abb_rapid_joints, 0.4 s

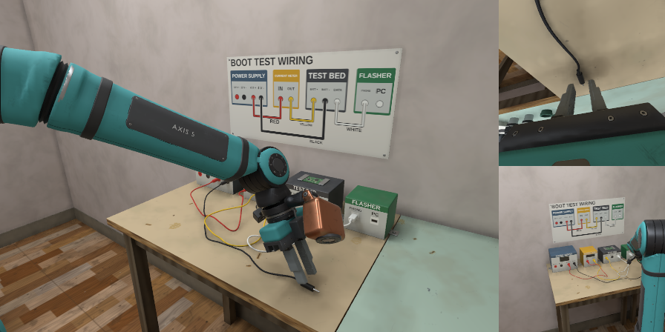R joints 25 -3 121 -33 56 88, 520 -328 36, -5 -47 -88, 99 -10 0, 26. Camera 56 -534 439, 76 56 -33, 58 -81 -3
MoveAbsJ [25.4,-3.0,121.5,-32.6,55.9,87.9], vmax, fine, tool0;
g_MoveTo 25.5;

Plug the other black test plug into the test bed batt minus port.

MoveAbsJ [25.4,-2.0,122.7,-33.4,54.3,89.8], vmax, fine, tool0;
